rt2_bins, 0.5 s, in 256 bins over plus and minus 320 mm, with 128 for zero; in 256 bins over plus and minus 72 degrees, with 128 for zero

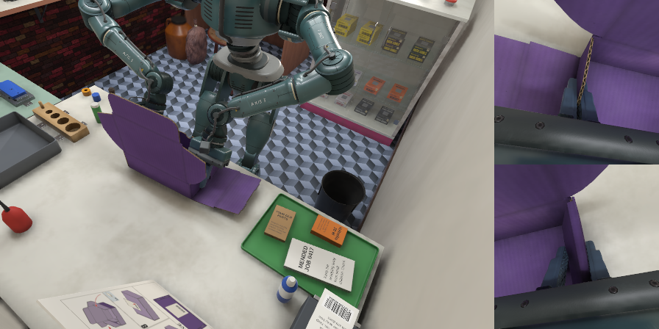R 535 -53 835, 54 -2 -84, -3 -100 0, 28. L 546 162 824, 51 -1 -86, -2 -100 0, 3. Base. Camera 977 467 1495, -62 -25 -74, -45 89 8

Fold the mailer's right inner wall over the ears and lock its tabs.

0 128 125 128 128 128 128 219 128 128 128 128 128 128 246 128 128 128
